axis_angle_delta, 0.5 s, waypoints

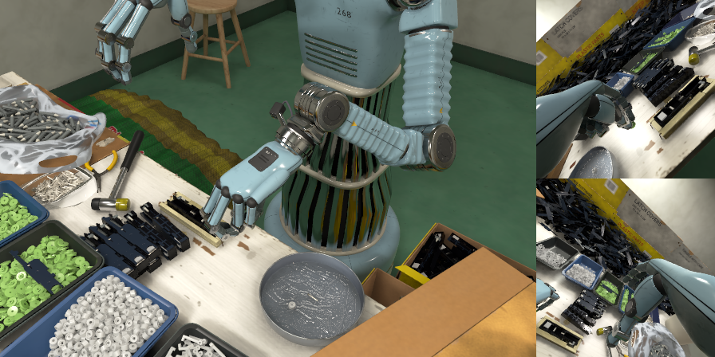R 612 7 319, 0 0 -100, 100 0 0, 108, tips 16 23 126, 25 155 127, 7 155 127, -11 156 122, -28 156 103. L 625 163 70, 5 -1 -100, -98 19 -5, 0, tips 16 -85 124, 26 -98 128, 6 -92 126, -10 -64 60, -21 -62 53. Camera 998 556 626, -58 -49 -64, -65 76 1

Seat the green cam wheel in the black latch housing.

right position: 0.0 0.0 0.0; rotation: 0.81 -0.57 -0.12 0.1
left position: -0.8 -9.3 -0.8; rotation: -0.01 0.00 1.00 9.5; gripper: 0.0; thumb: 0.3 -1.6 -0.8; index: -0.3 1.3 -0.5; middle: -0.1 0.7 -0.3; ring: 0.0 0.0 -0.1; little: 0.0 -0.1 -0.1
